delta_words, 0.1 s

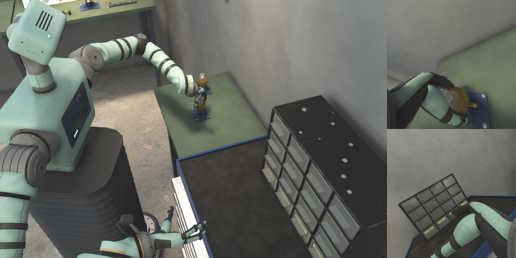R -44 765 430, 46 20 87, 89 -3 -46, 81, tips 13 -10 103, 18 89 104, 3 90 105. L -6 1002 1146, 1 100 -1, -47 0 -89, 60, tips 13 -3 105, 20 -75 106, 6 -75 106. Base. Camera 1069, -3 71 70, 100 4 0

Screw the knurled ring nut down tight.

R right 0 L right 0 tipaway 0 close 8t500496500i500504500m500505500 B500500500
